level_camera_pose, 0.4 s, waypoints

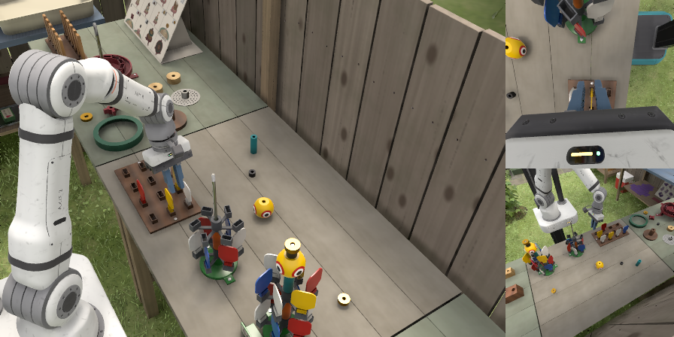R -190 921 921, 14 98 -17, -80 1 -60, 16. Base. Camera 1939, 1 68 73, 100 -1 0
R453730480514598483420501440016 B500500500

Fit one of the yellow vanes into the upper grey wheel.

R446744489501600499415500448015
